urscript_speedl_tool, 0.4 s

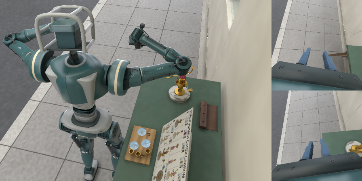R 7 880 1147, 5 80 60, 100 2 -10, 25. L -417 886 1249, 22 81 55, 93 0 -37, 43. Base. Camera 1254, -1 76 65, 100 2 0

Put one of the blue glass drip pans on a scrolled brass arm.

speedl(in_tool([0.000, 0.000, 0.000, 0.00, 0.00, 0.00]), a=5) # right
rq_move(198) # right
speedl(in_tool([0.000, 0.000, 0.000, 0.00, 0.00, 0.00]), a=5) # left
rq_move(156) # left
set_base([-0.051, 0.014, 0.001])
